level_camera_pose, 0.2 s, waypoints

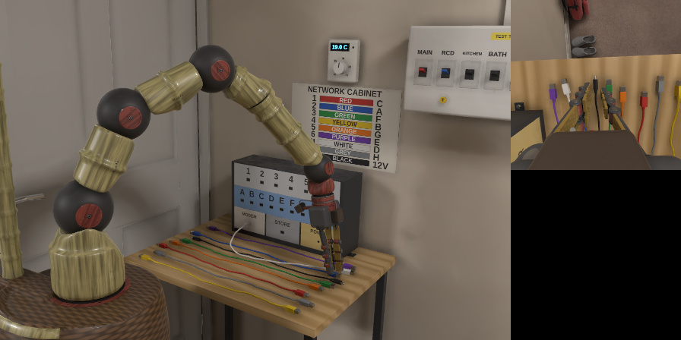R 220 627 1347, 16 98 -11, -58 0 -81, 20. Camera 678, 0 25 97, 100 -1 0
R555657587516598489442500419020

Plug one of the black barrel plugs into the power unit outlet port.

R555661587516598488442500419020
